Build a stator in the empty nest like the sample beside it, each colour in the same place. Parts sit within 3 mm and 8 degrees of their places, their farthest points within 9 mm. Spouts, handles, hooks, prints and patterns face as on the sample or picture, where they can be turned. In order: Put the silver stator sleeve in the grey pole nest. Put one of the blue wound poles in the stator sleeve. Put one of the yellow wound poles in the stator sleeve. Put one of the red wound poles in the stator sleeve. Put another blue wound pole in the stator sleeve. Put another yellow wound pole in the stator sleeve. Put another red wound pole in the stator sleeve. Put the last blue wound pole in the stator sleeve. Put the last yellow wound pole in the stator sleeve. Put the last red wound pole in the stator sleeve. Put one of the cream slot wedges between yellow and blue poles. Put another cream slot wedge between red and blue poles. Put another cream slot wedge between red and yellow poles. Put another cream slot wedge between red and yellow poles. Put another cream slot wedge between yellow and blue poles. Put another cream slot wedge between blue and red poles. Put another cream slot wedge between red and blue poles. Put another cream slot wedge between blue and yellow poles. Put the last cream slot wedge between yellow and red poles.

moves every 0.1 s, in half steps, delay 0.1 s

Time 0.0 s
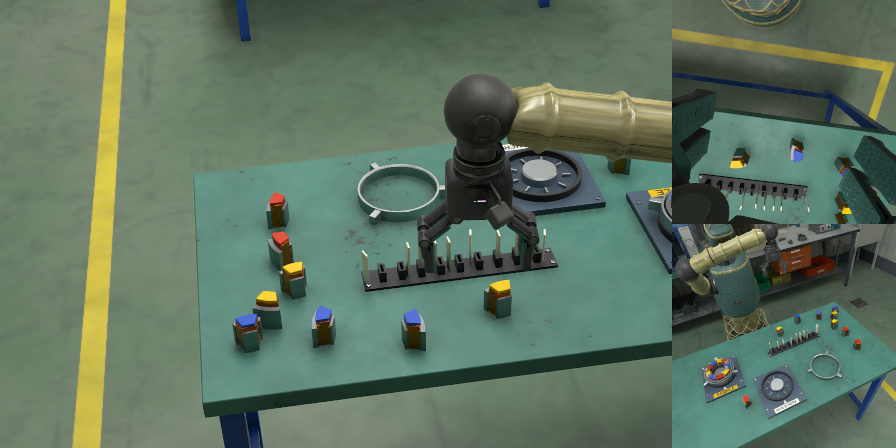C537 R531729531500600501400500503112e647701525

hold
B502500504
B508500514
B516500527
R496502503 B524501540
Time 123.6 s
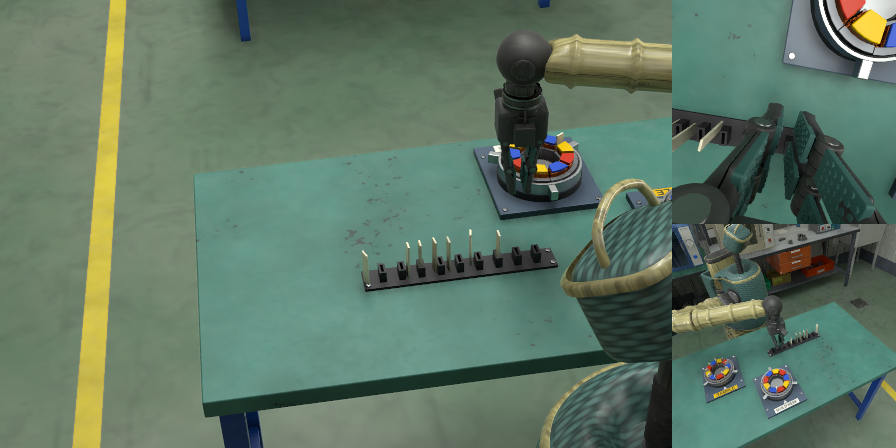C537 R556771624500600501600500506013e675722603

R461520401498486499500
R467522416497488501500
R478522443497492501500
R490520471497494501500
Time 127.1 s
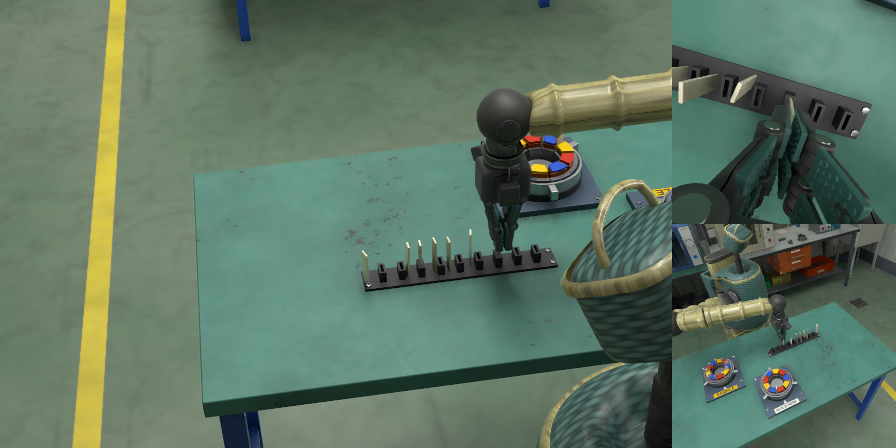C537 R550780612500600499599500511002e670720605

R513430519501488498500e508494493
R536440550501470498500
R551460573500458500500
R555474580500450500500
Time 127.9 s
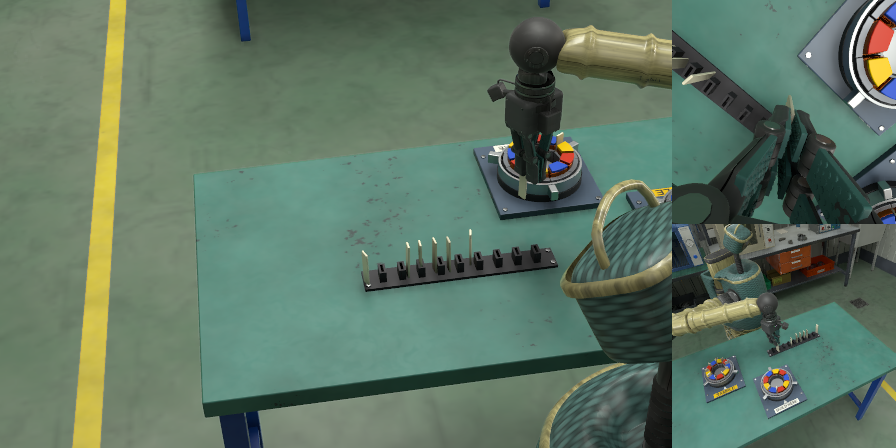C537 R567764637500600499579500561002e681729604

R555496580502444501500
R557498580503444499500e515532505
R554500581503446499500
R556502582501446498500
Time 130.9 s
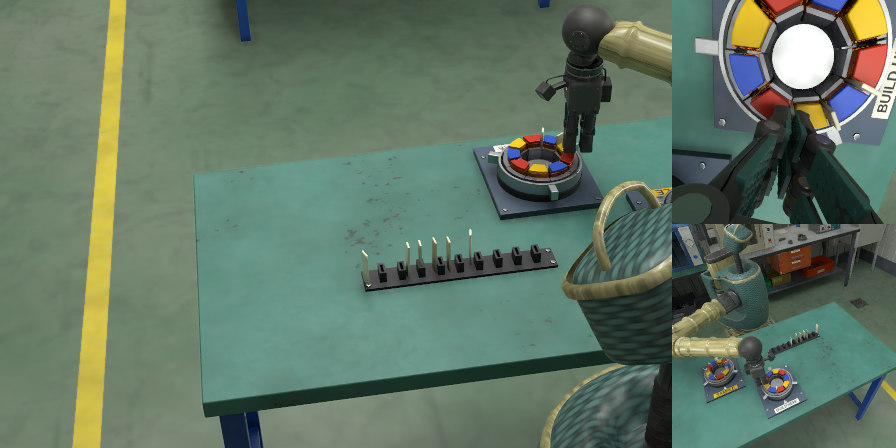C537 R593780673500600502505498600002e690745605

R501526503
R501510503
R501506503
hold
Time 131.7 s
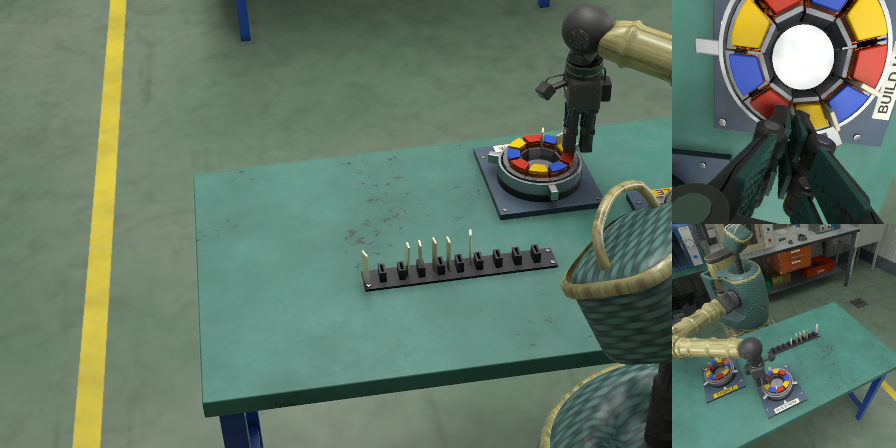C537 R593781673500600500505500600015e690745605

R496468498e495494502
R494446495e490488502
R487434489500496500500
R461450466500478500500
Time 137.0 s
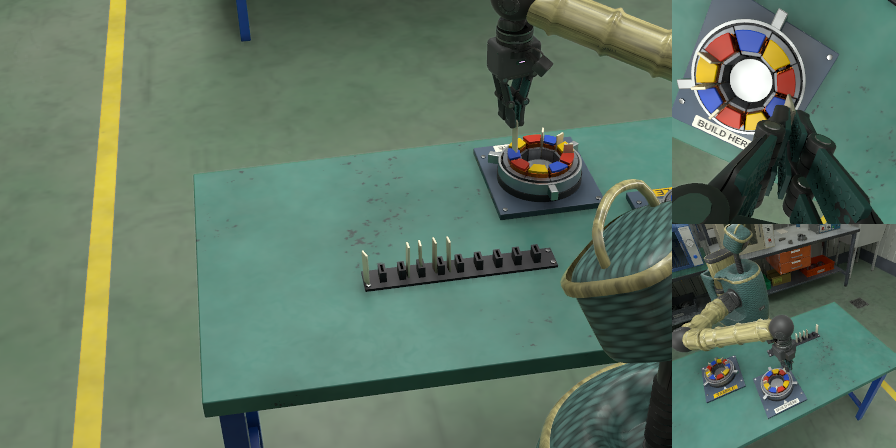C537 R565764681500600499408499461002e661739617

R528508562503482499500
R515510538503488499500
R507510519
hold
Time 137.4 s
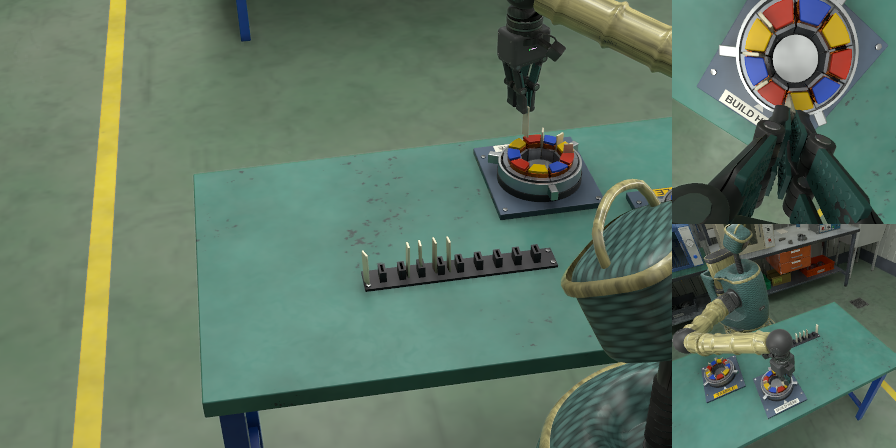C537 R568766689500600499411500455002e660740618

hold
hold
hold
R498508499499500502500
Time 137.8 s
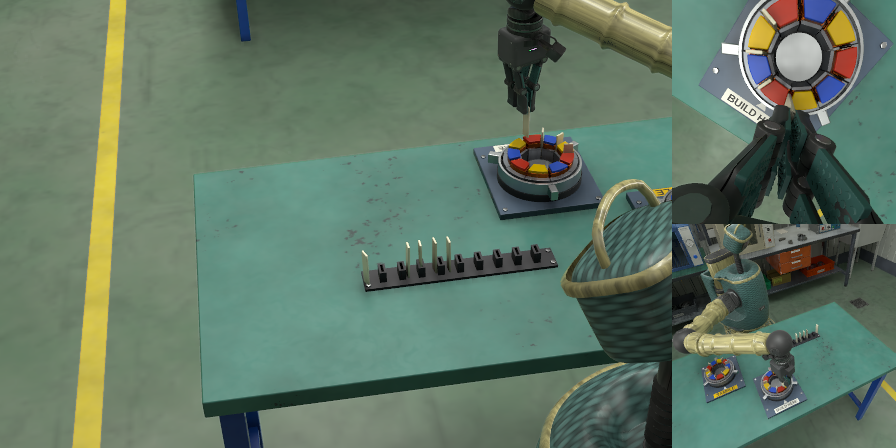C537 R568766689500600500411500455002e660740618

R498516499498500504500
R499524497498500504500
R499526497
R498530499
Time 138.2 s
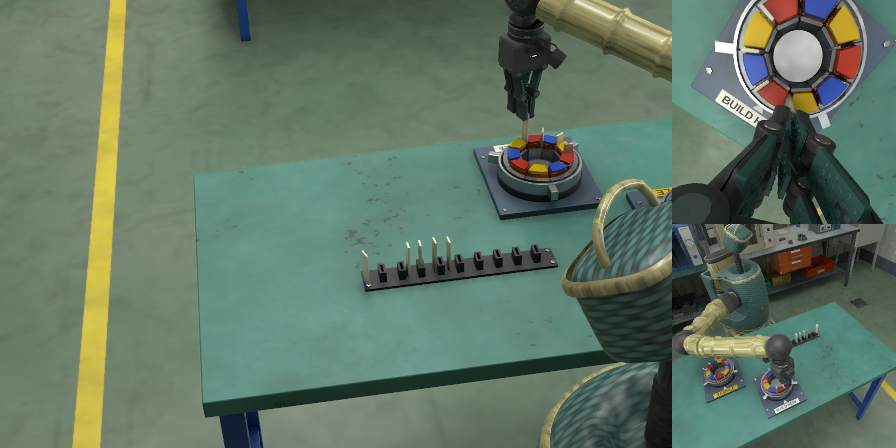C537 R568771689498600499411498455002e661742618

R498540499
R498546499
R500542500
R498534499
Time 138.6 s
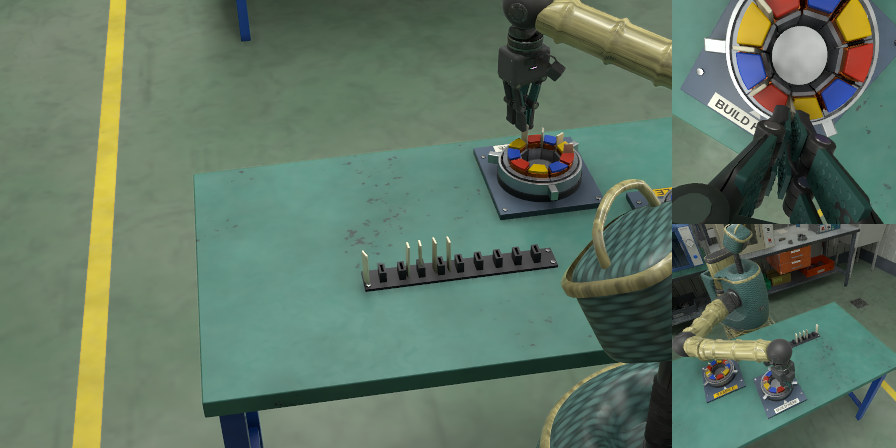C537 R568778689498600499411498455002e663745618

R498530499e505520504
R500528500
R500528500
R498530499
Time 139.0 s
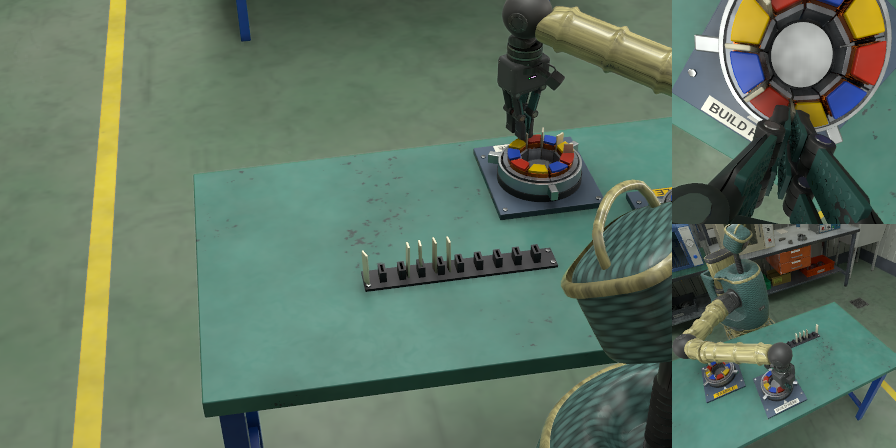C537 R568780689498600499411498455002e663747619

R498536499
R500542500
R500544500
R502530501
R502512501
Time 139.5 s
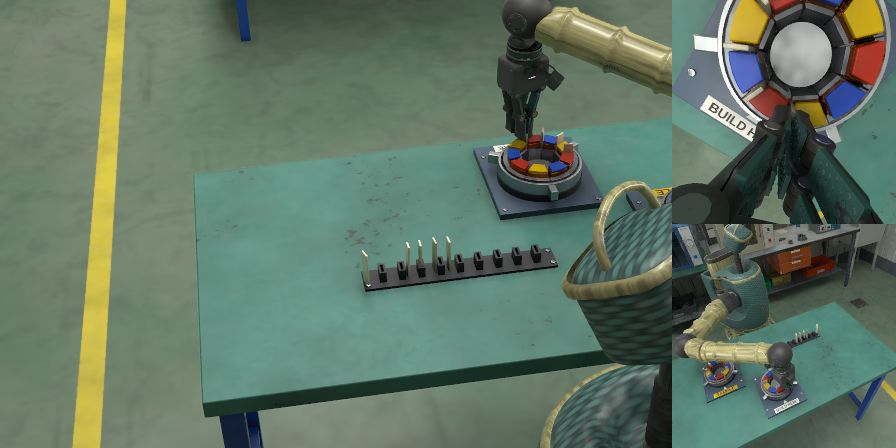C537 R568780689499600499411498455002e663747619

R502510501
R500508500
hold
hold
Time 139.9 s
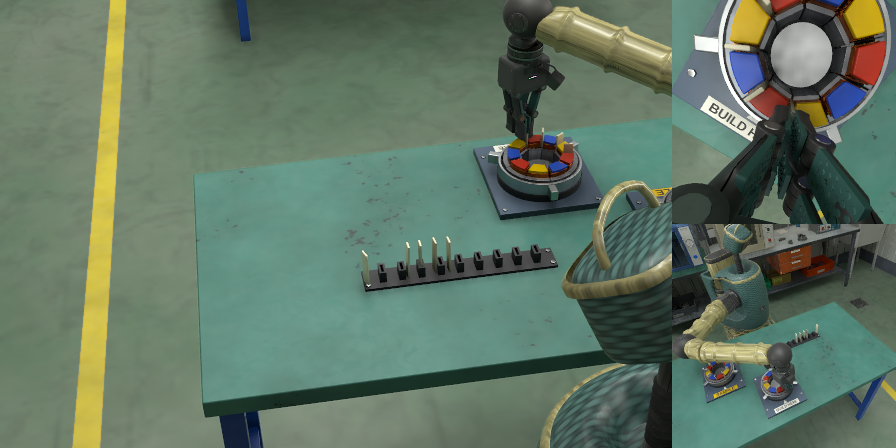C537 R568780689498600499411498455002e663747619

R500504500500500500510
R498498499500500500507
R498484499
R497466496
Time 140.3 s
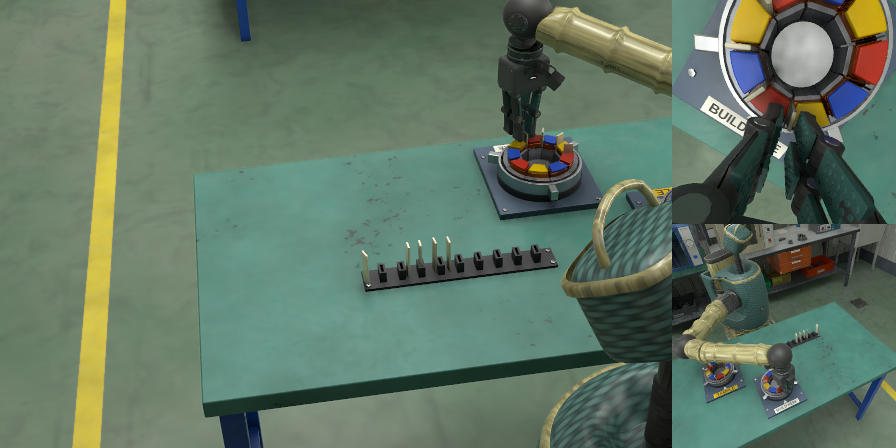C537 R568779689498600499411498455013e663747619

R497446492
R493434483500504500500
R477450451500522500500
R463478420501542498500
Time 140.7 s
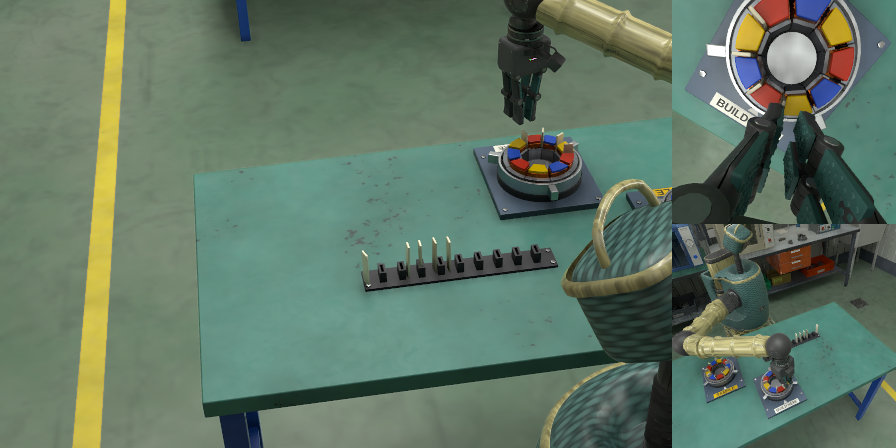C537 R566768684498600499408497461013e662742617

R461494410501554498500
R462500413498560499500
R463504416498562499500
R463506416498562499500e502492496
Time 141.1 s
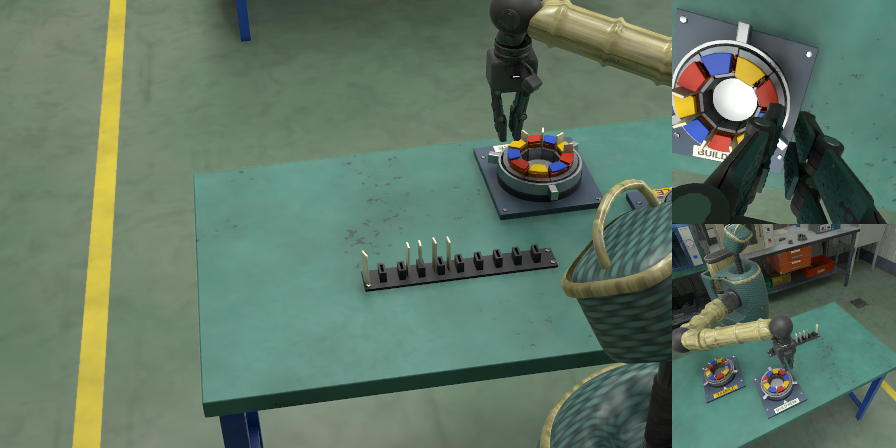C537 R558768665499600500400499504013e665738615

R461504415498562499500
R463506416498562499500
R463508416498562499500
R463508416500560500500
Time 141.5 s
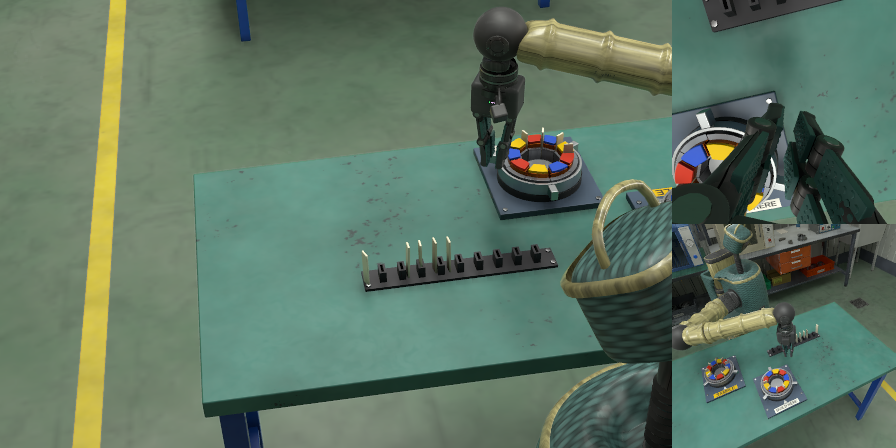C537 R550769646499600501413499549013e664735614

R463510416500560500500
R461512415498562499500
R462512417497562501500e479480499
R463514420497560501500
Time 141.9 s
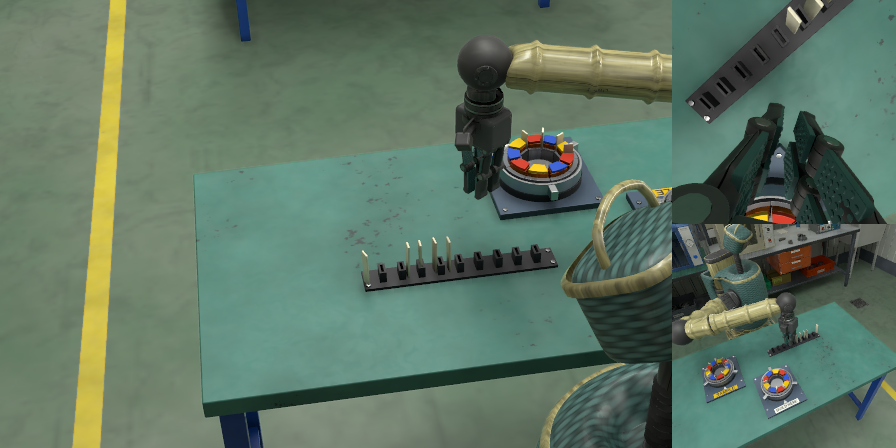C537 R542771628500600501444499583013e660729613

R468518427498554499500
R473518441498546499500
R481516460497532501500
R491516478499520502500
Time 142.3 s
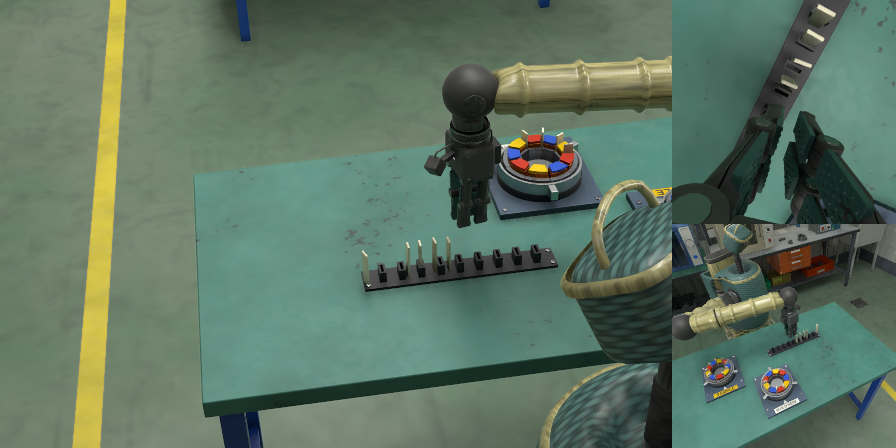C537 R536775615500600500475500597013e656725612

R497510492
hold
hold
hold
R500500500498500499516
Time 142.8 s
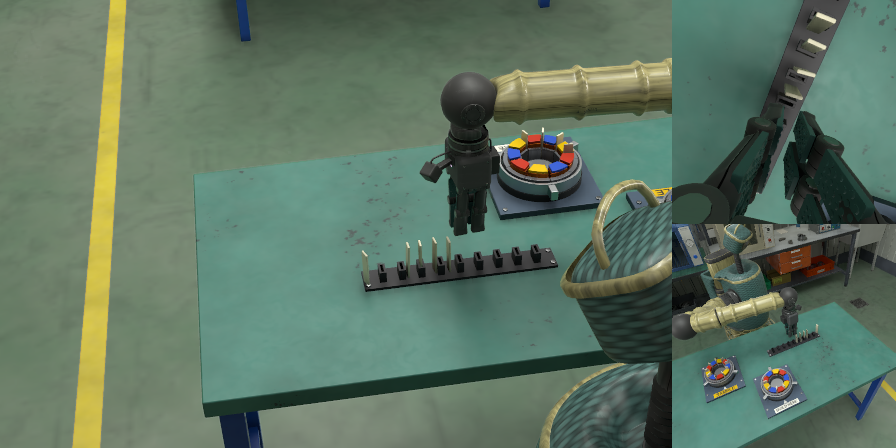C537 R536776614500600500479499598013e656725612

hold
hold
hold
R498500499
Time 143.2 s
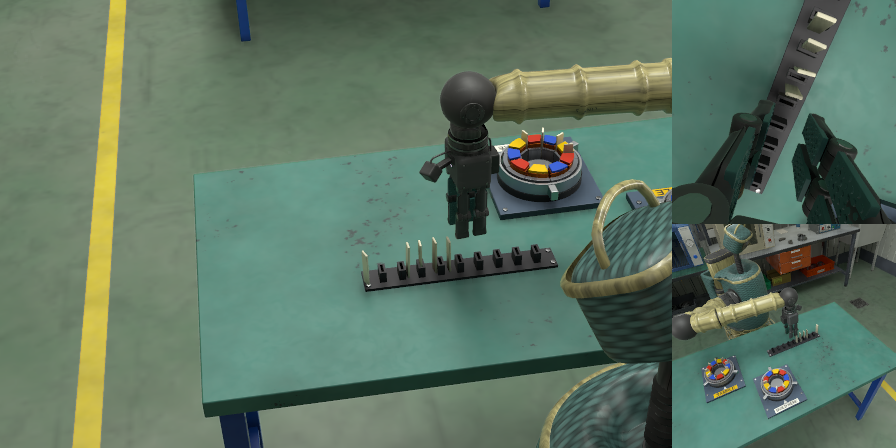C537 R536776614500600500479500598029e656725612

R492504498502502501500
R487508496
R483522494500502500500
R483532494
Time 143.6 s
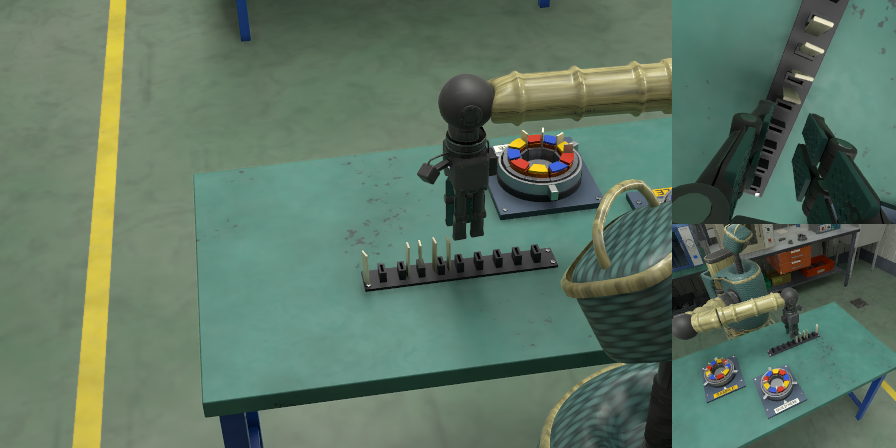C537 R533779613500600500480500598029e654725613

R490530497500502500500
R496520498
R500510500500500500500
hold
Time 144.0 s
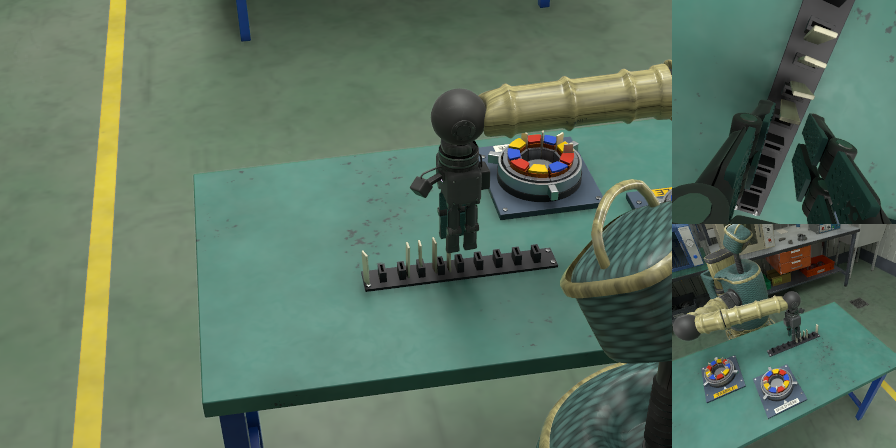C537 R532784613500600500481500598029e652726614

R500500500
hold
R500500500500500500471
R500500500
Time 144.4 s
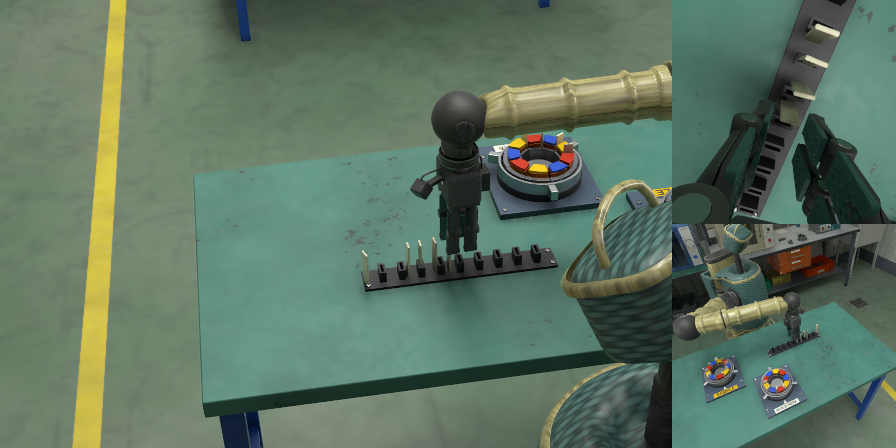C537 R532784613500600500481500598026e653726614

hold
hold
R498496499
R498486499
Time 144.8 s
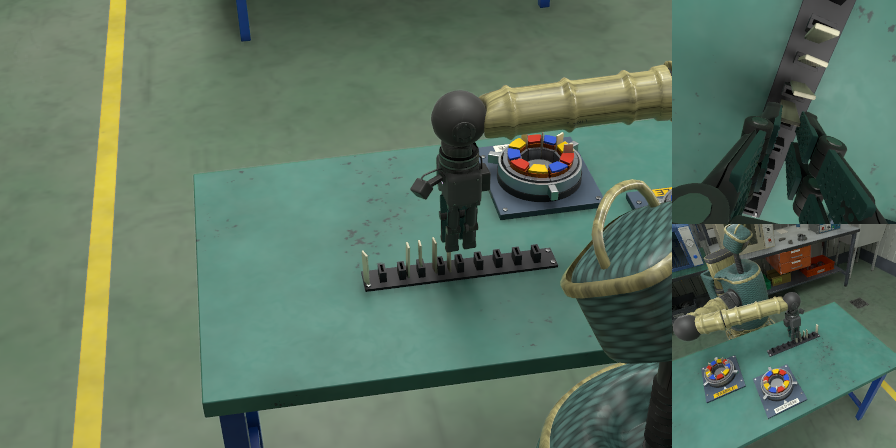C537 R532784613500600500481500598016e653726614

R500472500
R501448503e501488494
R503428508500506500500
R514436531500528500500
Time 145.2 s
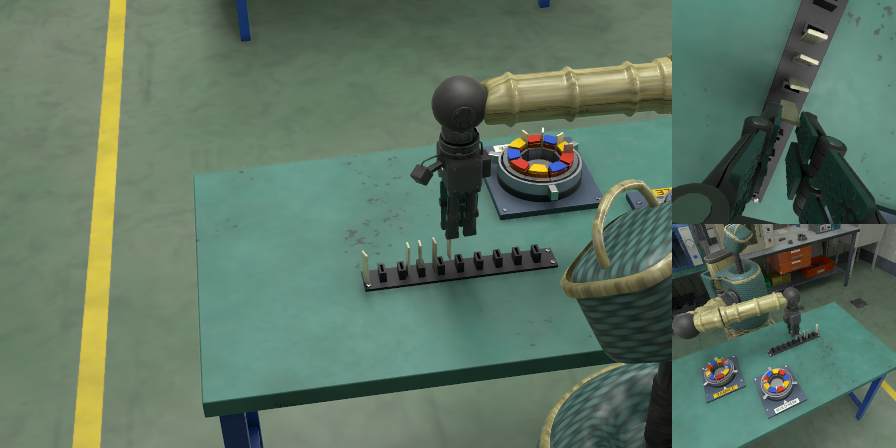C537 R533771615499600500485500599016e653723612

R526456552500548500500
R532472562500558500500
R532482562501562498500
R529486560501564498500
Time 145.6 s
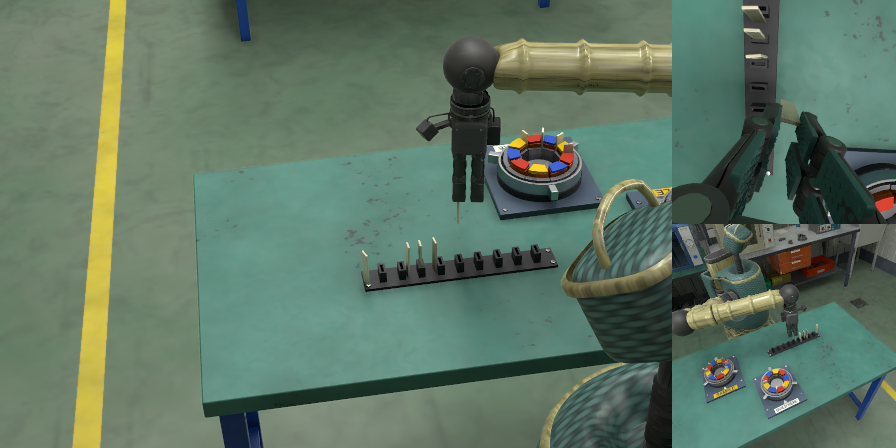C537 R539766627499600499524501597016e658720609

R529488560501564498500e516498494
R531490559503562499500
R531494561503562499500
R529494560501562498500
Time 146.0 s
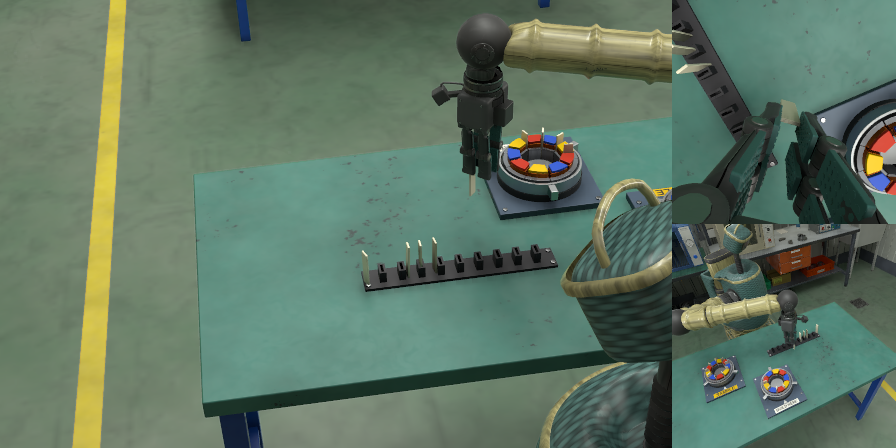C537 R546764641500600500567500574016e661719608

R529496560501562498500
R531498559503562499500
R531496559502564501500
R529498560500564500500
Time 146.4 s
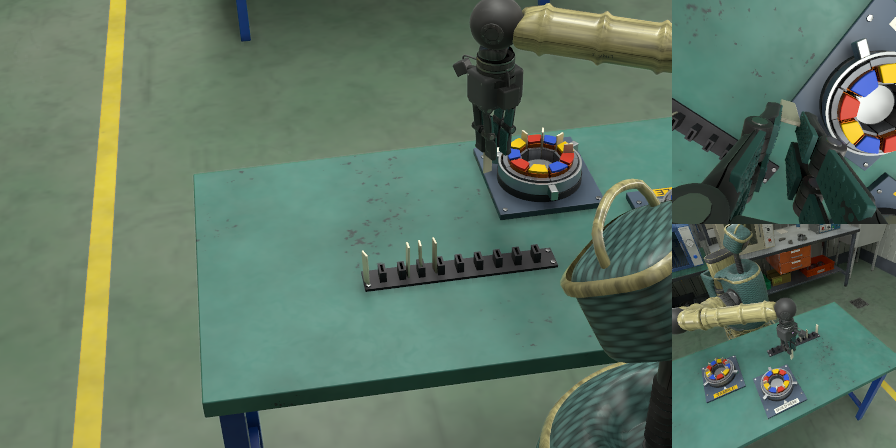C537 R553763654500600500594501535016e662718607

R531500561501562498500e500502500
R531502561503562499500
R530504559503560499500
R527504551501554498500
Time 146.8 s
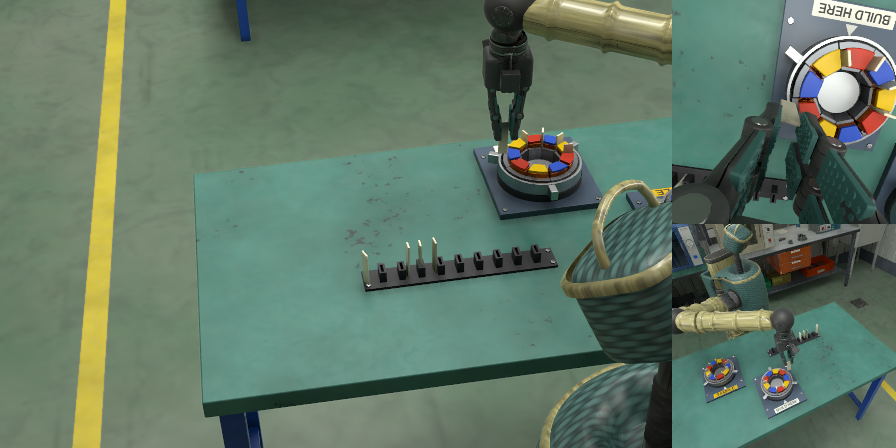C537 R560764668500600500599500488016e662718607

R520506543501546498500
R515508529501532498500
R508508515502520501500
hold
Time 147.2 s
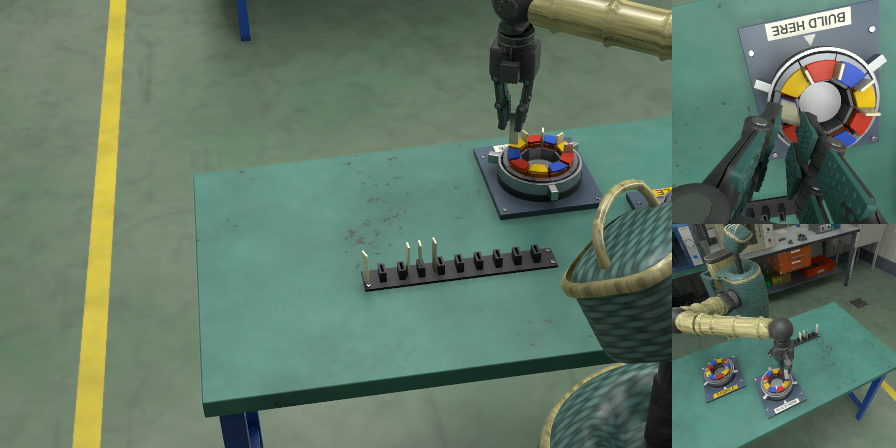C537 R563765675500600500592500462016e661718607

R500500500500502500500
hold
hold
R497502496504500497500
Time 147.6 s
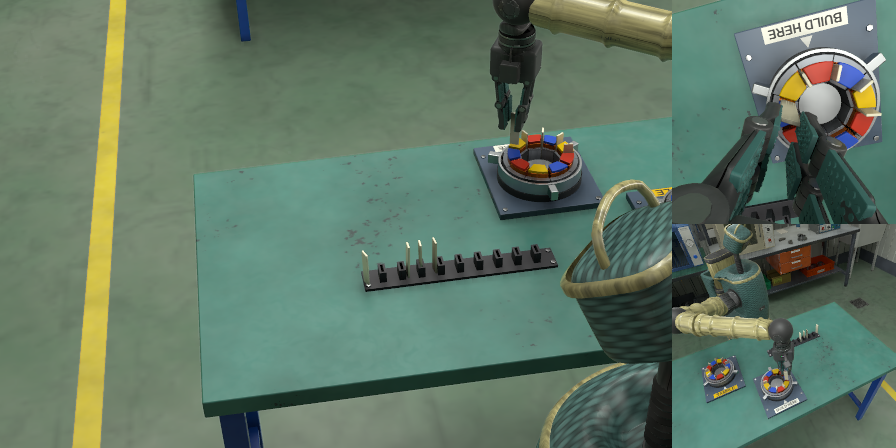C537 R563766675500600500592500461016e661718607

R495506496505500498500
R495508496
R499510497503500499500
R501518498
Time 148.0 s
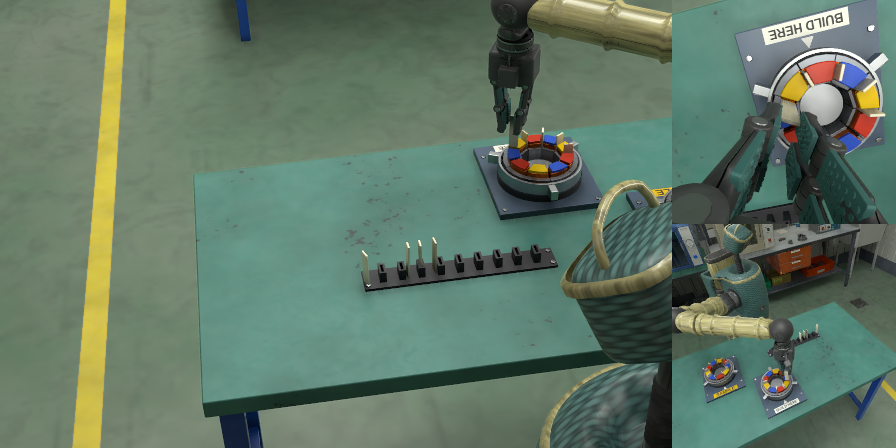C537 R563768675501600503592500461016e662718607

R500524500500500500500
R500532500
R500542500
R500542500
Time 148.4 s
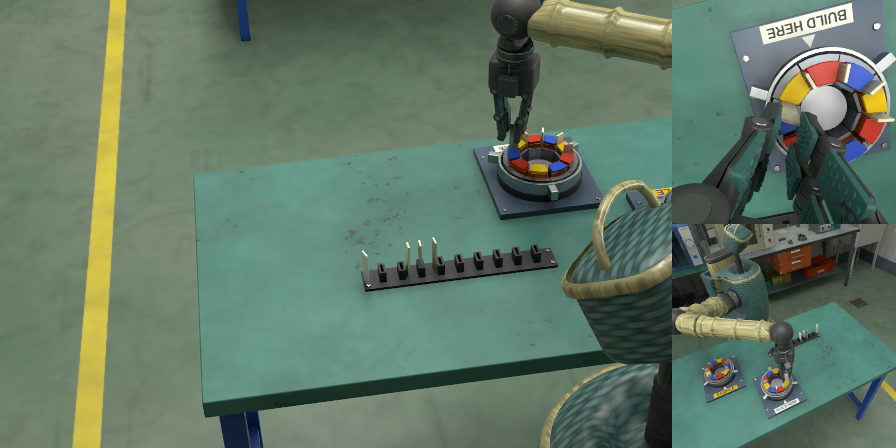C537 R563773675501600503592500461016e663720607

R498538499
R498534499
R500530500
R500526500
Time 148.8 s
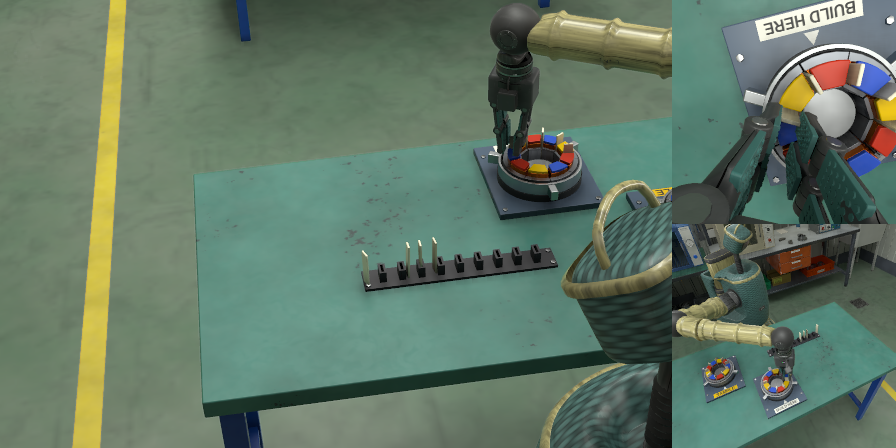C537 R563780675501600503592500461016e663722608

R498524499
R498526499
R499532502
R499538502
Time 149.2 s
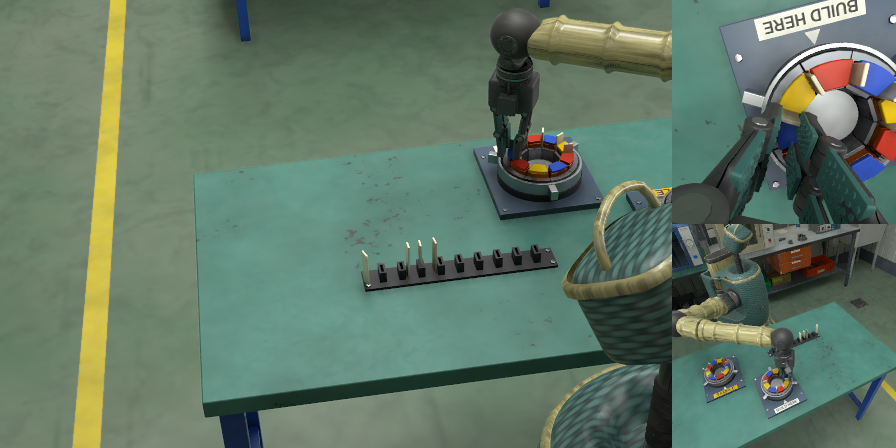C537 R563780675501600505592501461016e663722608

R499540502
R499526502
R499510502
R499506502
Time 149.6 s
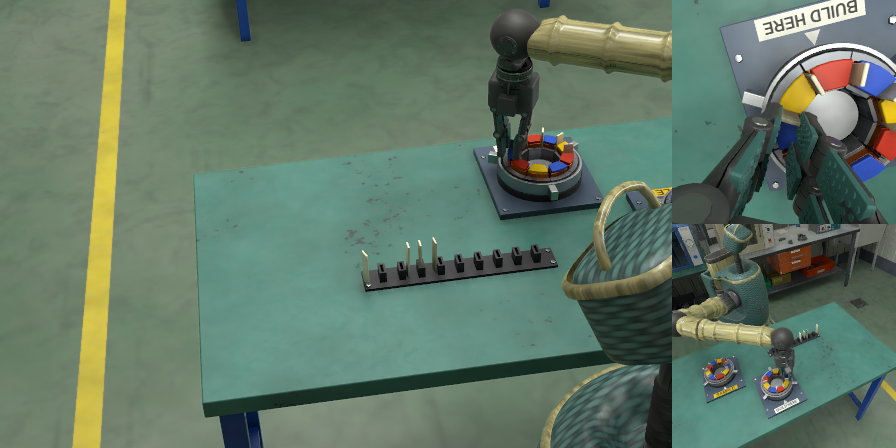C537 R563780675501600504592500461016e663722608

hold
R498506499
hold
R498506499498500499511
R498502499
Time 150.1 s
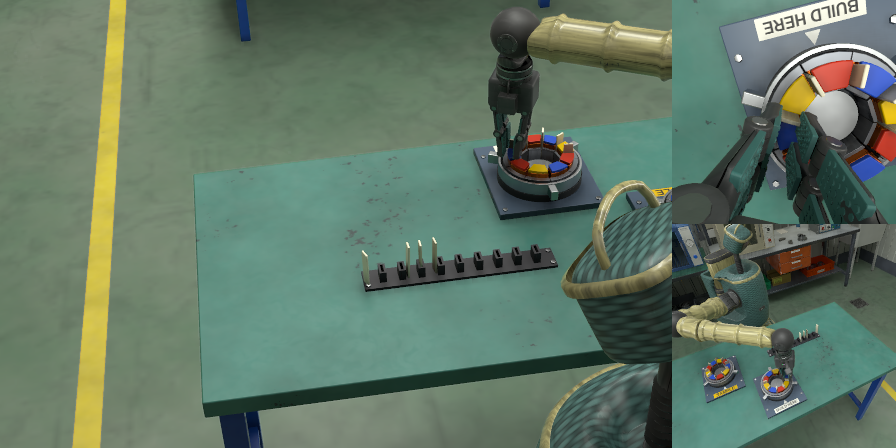C537 R563780675502600503592500461016e663722608

R500498500500500500500
R500484500e502502501
R499468497
R495448493
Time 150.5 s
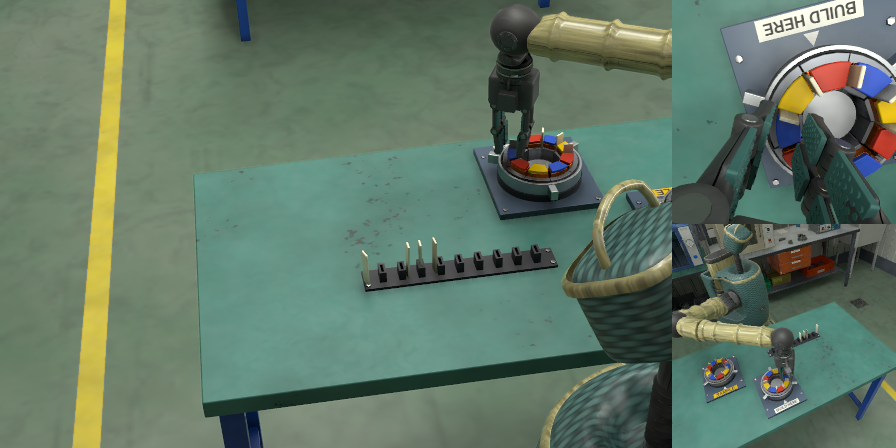C537 R563776675501600503592500461027e663721608

R488432483500498500500
R469448445500490500500
R448478409500482500500
R441498396498476499500
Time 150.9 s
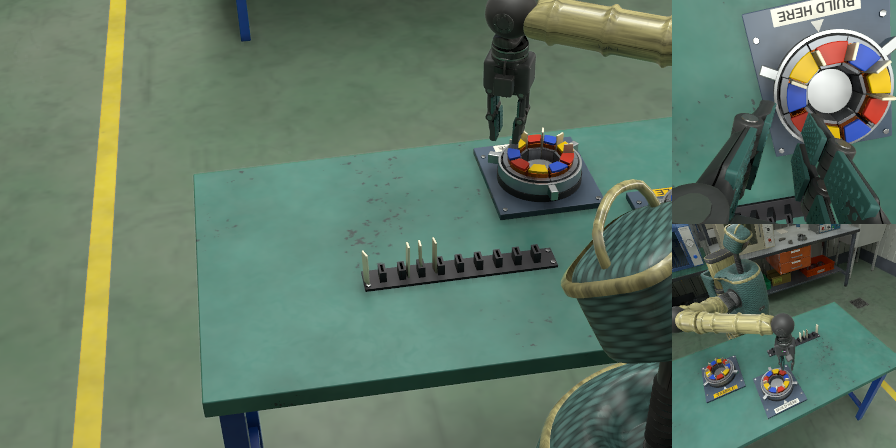C537 R556767664501600504595500467027e662716605

R440504394497472501500
R438506393497470501500e487490500
R441508392497472501500e479492503
R438512393496472500500
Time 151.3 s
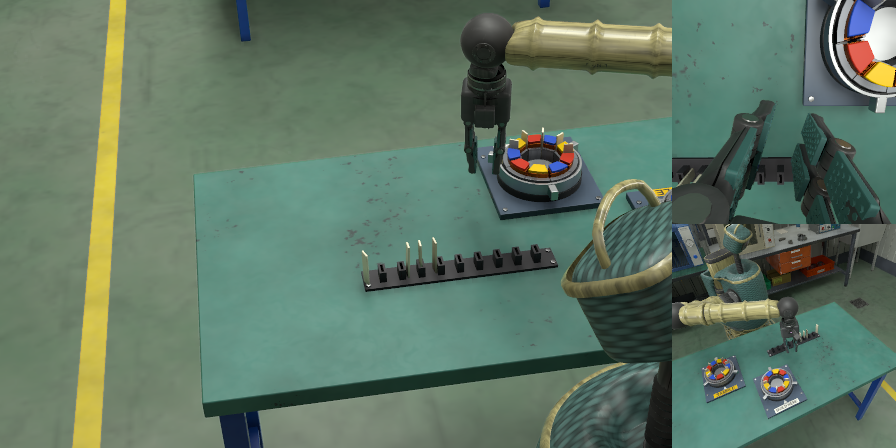C537 R544768640500600503599500488027e659713605

R438514393496472500500
R440516394497472501500
R442518395497472501500
R447520406497474501500
